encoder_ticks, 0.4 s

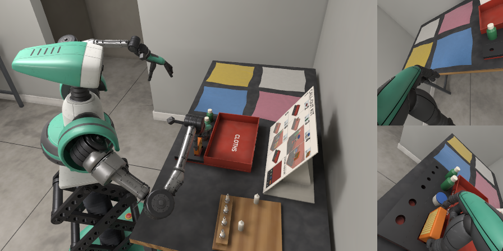R joints 52 42 -41 115 67 -78 -3, 474 -82 83, -1 0 -100, 55 83 -1, 43, tips 15 7 124, 15 85 126, 6 45 63, -10 43 56, -22 41 51. L joints 53 108 -35 130 88 -59 33, 420 357 190, 0 0 -100, -100 1 0, 96, tips 15 12 123, 21 -106 124, 4 -106 125, -13 -107 122, -28 -104 102. Torso joints 235. Base. Camera 174 -1024 975, 21 75 -63, 95 -31 -5
2642,2530,1580,3354,2815,1162,2012,43,15,7,124,15,85,126,6,45,63,-10,43,56,-22,41,51,2649,3274,1654,3524,3051,1377,2425,96,15,12,123,21,-106,124,4,-106,125,-13,-107,122,-28,-104,102,235,0,0,2048

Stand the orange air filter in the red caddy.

2629,2536,1580,3359,2806,1180,2006,28,15,20,124,16,73,125,6,45,63,-10,43,56,-21,41,51,2649,3274,1654,3524,3052,1378,2424,96,15,12,123,21,-106,124,4,-106,125,-13,-107,122,-28,-104,102,235,0,0,2048
